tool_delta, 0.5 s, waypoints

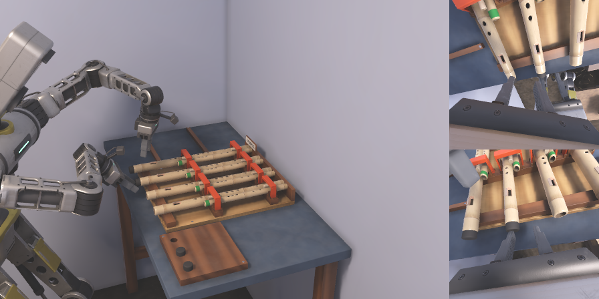R -318 934 1557, 63 72 28, 40 0 -92, 38. L -277 839 1639, -17 98 3, -14 1 -99, 40. Base. Camera 988, 0 45 89, 100 0 0

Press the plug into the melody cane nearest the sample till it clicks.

R497503500497503502499 L502499501500500500500 B501500500
